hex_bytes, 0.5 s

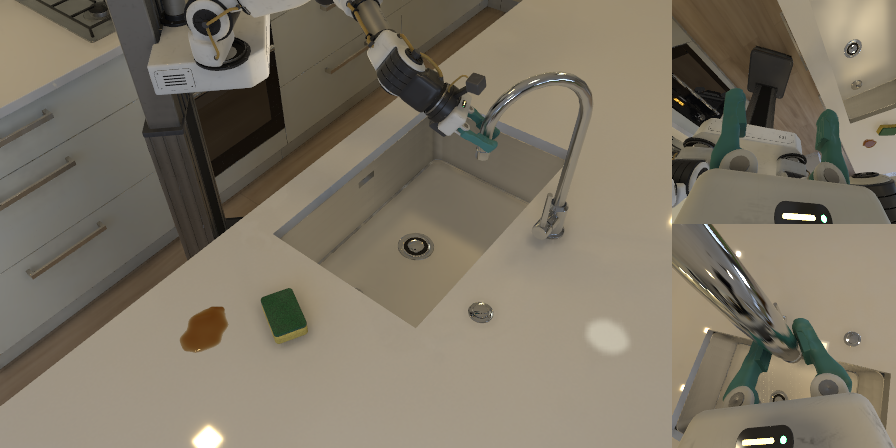R 229 700 844, 78 57 -24, -29 0 -96, 18. L 94 556 1410, 0 100 0, 7 0 -100, 72. Camera 1913, -4 73 68, 100 5 0

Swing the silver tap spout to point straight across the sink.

7F27B97E3800800800E35800800800800800800000
